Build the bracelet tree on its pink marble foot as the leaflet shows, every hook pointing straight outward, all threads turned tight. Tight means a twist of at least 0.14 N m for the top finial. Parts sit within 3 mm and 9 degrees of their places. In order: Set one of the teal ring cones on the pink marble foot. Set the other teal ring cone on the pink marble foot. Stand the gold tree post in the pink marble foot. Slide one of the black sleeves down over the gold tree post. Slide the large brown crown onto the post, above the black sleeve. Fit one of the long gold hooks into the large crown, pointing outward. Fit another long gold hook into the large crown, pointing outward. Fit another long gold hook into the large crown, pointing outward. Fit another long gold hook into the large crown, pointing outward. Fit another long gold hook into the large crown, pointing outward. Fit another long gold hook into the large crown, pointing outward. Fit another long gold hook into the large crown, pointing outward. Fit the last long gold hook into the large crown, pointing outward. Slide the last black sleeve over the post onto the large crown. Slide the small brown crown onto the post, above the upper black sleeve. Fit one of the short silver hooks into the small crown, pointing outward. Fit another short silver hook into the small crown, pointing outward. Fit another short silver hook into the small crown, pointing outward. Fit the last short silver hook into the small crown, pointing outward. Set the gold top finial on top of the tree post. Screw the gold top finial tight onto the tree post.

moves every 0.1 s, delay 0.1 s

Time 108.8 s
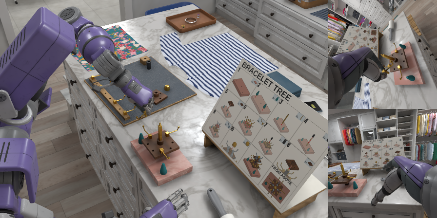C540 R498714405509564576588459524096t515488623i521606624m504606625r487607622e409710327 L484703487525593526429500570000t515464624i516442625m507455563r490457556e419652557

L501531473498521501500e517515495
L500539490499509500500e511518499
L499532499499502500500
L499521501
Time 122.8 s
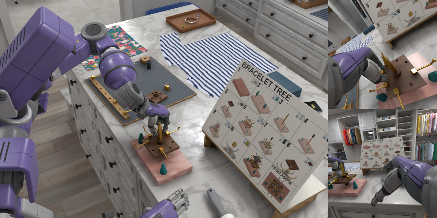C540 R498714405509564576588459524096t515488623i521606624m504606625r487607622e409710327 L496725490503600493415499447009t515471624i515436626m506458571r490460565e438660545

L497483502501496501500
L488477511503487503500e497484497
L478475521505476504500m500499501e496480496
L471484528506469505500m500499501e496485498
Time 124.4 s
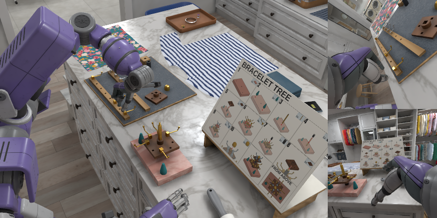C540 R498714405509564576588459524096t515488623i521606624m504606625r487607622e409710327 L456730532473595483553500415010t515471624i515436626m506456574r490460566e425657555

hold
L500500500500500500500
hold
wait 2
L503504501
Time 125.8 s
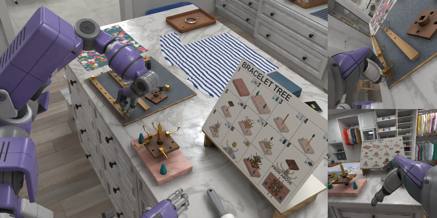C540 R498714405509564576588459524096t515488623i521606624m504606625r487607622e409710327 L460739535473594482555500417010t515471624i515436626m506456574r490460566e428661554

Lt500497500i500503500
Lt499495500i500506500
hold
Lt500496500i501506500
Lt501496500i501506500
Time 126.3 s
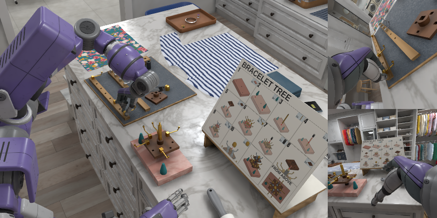C540 R498714405509564576588459524096t515488623i521606624m504606625r487607622e409710327 L460739535473594482555500417003t515466624i516441626m506456574r490460566e428661554

Lt500499500i500503499
Lt501496498i501506497
L500501500t501491497i502510496m500500497r500500497
L500499500t501488496i502512496
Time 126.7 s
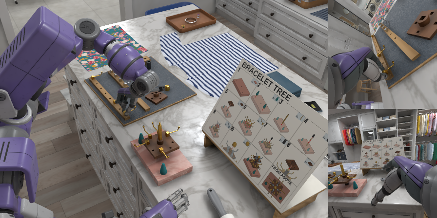C540 R498714405509564576588459524096t515488623i521606624m504606625r487607622e409710327 L460739535473594482555500417001t515466624i516443625m506456573r490460565e428661554

L502492501500501500500m500500497r500500497
L507485501501503499500m500500497r500500497
L520481501501508499500m500500497
L535479499500514499500m500500497r500500497e518488482
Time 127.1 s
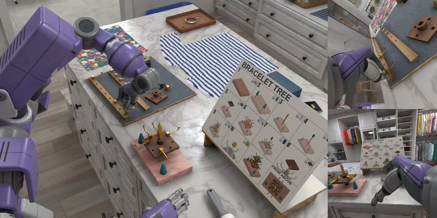C540 R498714405509564576588459524096t515488623i521606624m504606625r487607622e409710327 L464733536473595484550500414001t515465624i516443626m506456569r490460561e429659552

L546479493500520499500e525487474
L551478487501525499500m500500497r500499497e527489470
L550479479501528498500e525490469
L549480472500530497500m500500497r500499498e522490469
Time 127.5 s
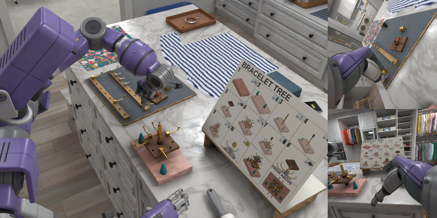C540 R498714405509564576588459524096t515488623i521606624m504606625r487607622e409710327 L485724531470595495517500402001t515465624i516443626m507456566r490459558e440654540

L545481466500532497500e518489470
L541482461500533497500i502511496m500499498r500499499e515489471
L535484455499533497500e511490475
L529486450499533497500e508491478
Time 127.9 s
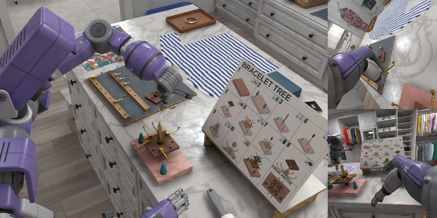C540 R498714405509564576588459524096t515488623i521606624m504606625r487607622e409710327 L502716514474596508470500405001t515465624i516443625m507455563r490458556e447649527

L521489446499533497500e506491480
L513493443498531497500e504492483
L505497442498529498500e504493483
L499501443498527498500e505496483
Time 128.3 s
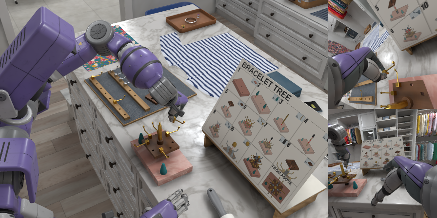C540 R498714405509564576588459524096t515488623i521606624m504606625r487607622e409710327 L509713490483597517429500429001t515465624i516443625m507455563r490458556e449646518

L493509451498521499500e505500486
L490515460498517499500e505503490
L492516477499510500500
L495513490499505500500
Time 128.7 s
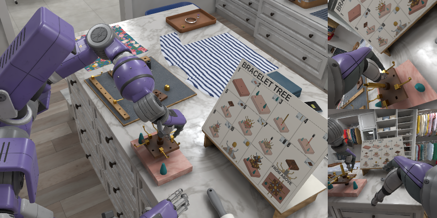C540 R498714405509564576588459524096t515488623i521606624m504606625r487607622e409710327 L506718473489598519414500449001t515465624i516443625m507455563r490458556e452647513

L498508498
hold
hold
L500500500
hold
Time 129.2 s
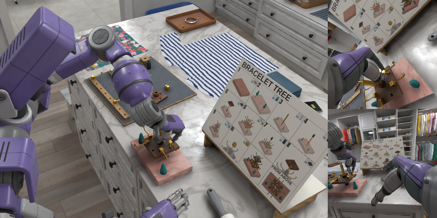C540 R498714405509564576588459524096t515488623i521606624m504606625r487607622e409710327 L505720473489598518413500451001t515465624i516443625m507455563r490458556e452648513

hold
L500501501499499500500
L500502502497498499500
L500503502497498499500
L500504501
L500504500
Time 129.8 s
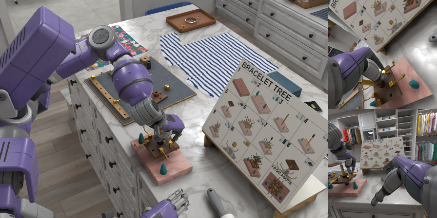C540 R498714405509564576588459524096t515488623i521606624m504606625r487607622e409710327 L505721473490598515414499449001t515465624i516443625m507455563r490458556e452649515

L500503500t502489496m500500499r500499499
L501503500
L501505500501499500500
L501505499501499501500
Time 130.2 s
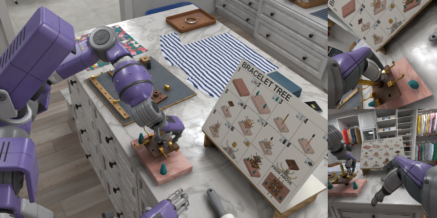C540 R498714405509564576588459524096t515488623i521606624m504606625r487607622e409710327 L505722473490598515414499449001t515465624i516443625m507455563r490457555e452650514

L501505499501499501500
L500504499501499501500
hold
hold
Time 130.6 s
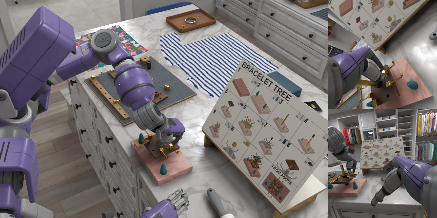C540 R498714405509564576588459524096t515488623i521606624m504606625r487607622e409710327 L505724473488598516415498447001t515465624i516443625m507455562r490457555e453651513

hold
Lt501495499i500505499
Lt499500500i500501500
Lt500501500i500499500
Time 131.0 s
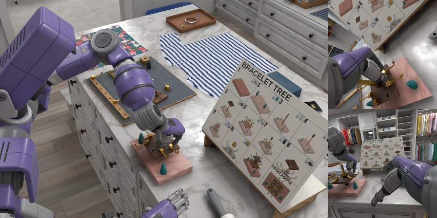C540 R498714405509564576588459524096t515488623i521606624m504606625r487607622e409710327 L505724473488598516415498447002t515465624i516442626m507455562r490457555e453651513

Lt500501500i500499500
Lt500502500i500498500
Lt500503500i500497500
Lt501504500i500496500
Lt500502500i499495499m500500502r500502504
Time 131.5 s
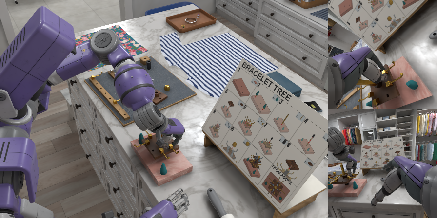C540 R498714405509564576588459524096t515488623i521606624m504606625r487607622e409710327 L505724473488598516415498447007t515469624i516439626m507455562r490457555e453651513

Lt500501500m500501507r500501505
Li499498500m500501505r500500506
Lm500501507r500501506
L501498500m500500505
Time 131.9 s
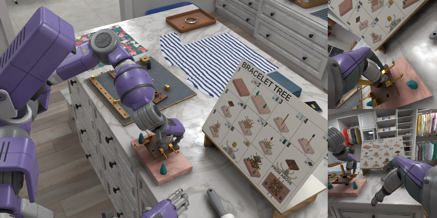C540 R498714405509564576588459524096t515488623i521606624m504606625r487607622e409710327 L505724473488598516415498447010t515471624i515435625m507456568r490458561e453651513

L501494500m499500505r500501503
L500488500
L499476500r500500501e494486501
L499462500m500500501e491479500
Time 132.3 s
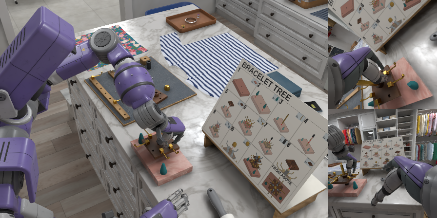C540 R498714405509564576588459524096t515488623i521606624m504606625r487607622e409710327 L506721473488598516415498447010t515471624i515435626m506456574r490459565e452648513

L499451501e488476501
L497447503500498500500e487476501
L489458514500493500500
L475484530501487501500
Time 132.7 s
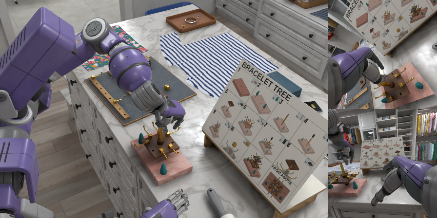C540 R498714405509564577588459524096t515488623i521606624m504606625r487607622e409710327 L504699474488598516416499445010t515471624i515435626m506457574r490459566e446638516

L466505542502481502500
L463513545502477502500e485499528
L463516545502474502500e485500527
L464516544502472502500e486504526
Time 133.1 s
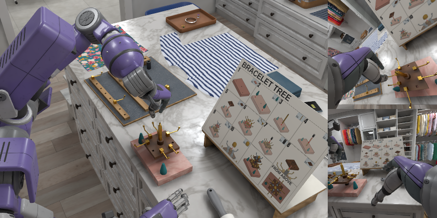C540 R498714405509564577588459524096t515488623i521606624m504606625r487607622e409710327 L490701492482597513436499423010t515471624i515435626m506457574r490459566e440637528

L464518545502471502500e486508527
L464520545502470503500e485510528
L464520545501469503500e483511528
L464521545501469503500
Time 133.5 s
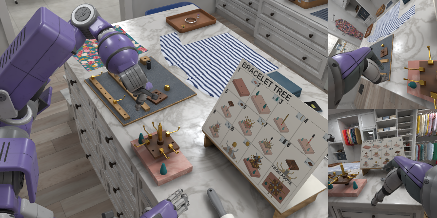C540 R498714405509564577588459524096t515488623i521606624m504606625r487607622e409710327 L474709511475597505474499403010t515471624i515435626m506457574r490459566e433641540

L464521545501470503500
L465522544501471503500
L466522543500472503500
L466523544500474503500e468520528
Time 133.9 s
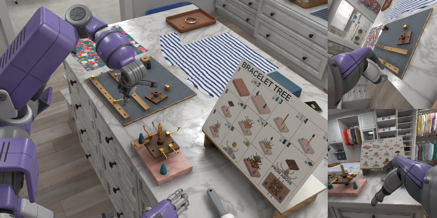C540 R498714405509564577588459524096t515488623i521606624m504606625r487607622e409710327 L459718530472596494519499402010t515471624i515435626m506457574r490459566e421649555

L468524542500477502500e467521525
L471524540500480502500e466528524
L478521532500485502500e473527518
L488516521501491501500e485516509
